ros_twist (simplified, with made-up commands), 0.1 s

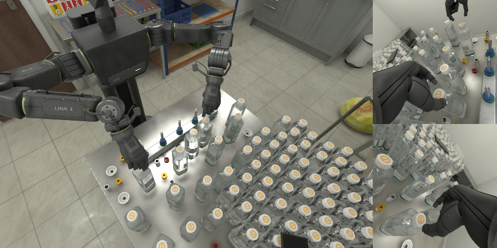R 555 -198 247, 2 -17 -99, 100 8 1, 26, tips 13 12 105, 13 66 105, 5 36 62, -8 34 56, -18 32 50. L 524 121 249, -10 -10 -99, -75 67 0, 21, tips 13 -16 105, 13 -63 106, 5 -36 62, -8 -34 55, -18 -33 50. Base. Camera 831 -242 823, -43 38 -82, 64 77 3

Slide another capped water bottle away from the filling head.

right_twist: {linear: {x: 0.000, y: 0.000, z: 0.000}, angular: {x: 0.00, y: 0.00, z: 0.00}}
right_gripper: {position: 0.026}
right_thumb: {thumb_x: 0.000, thumb_y: 0.000, thumb_z: 0.000}
right_index: {index_x: 0.000, index_y: 0.000, index_z: 0.000}
right_middle: {middle_x: 0.000, middle_y: 0.000, middle_z: 0.000}
right_ring: {ring_x: 0.000, ring_y: 0.000, ring_z: 0.000}
right_little: {little_x: 0.000, little_y: 0.000, little_z: 0.000}
left_twist: {linear: {x: 0.000, y: 0.000, z: 0.000}, angular: {x: 0.00, y: 0.00, z: 0.00}}
left_gripper: {position: 0.021}
left_thumb: {thumb_x: 0.000, thumb_y: 0.000, thumb_z: 0.000}
left_index: {index_x: 0.000, index_y: 0.000, index_z: 0.000}
left_middle: {middle_x: 0.000, middle_y: 0.000, middle_z: 0.000}
left_ring: {ring_x: 0.000, ring_y: 0.000, ring_z: 0.000}
left_little: {little_x: 0.000, little_y: 0.000, little_z: 0.000}
cmd_vel: {linear: {x: 0.000, y: 0.000}, angular: {z: 0.00}}
